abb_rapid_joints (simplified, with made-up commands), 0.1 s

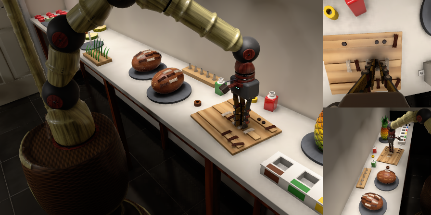R joints 28 22 27 78 -2 52 -27, 595 -309 889, 0 -3 -100, 0 -100 3, 14. Torso joints 129. Base. Camera 48 -921 1510, 30 77 -55, 90 -43 -11
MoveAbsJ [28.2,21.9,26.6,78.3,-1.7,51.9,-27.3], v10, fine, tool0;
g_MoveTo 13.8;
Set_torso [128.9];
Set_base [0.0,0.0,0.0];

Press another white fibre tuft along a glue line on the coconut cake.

g_MoveTo 8.9;
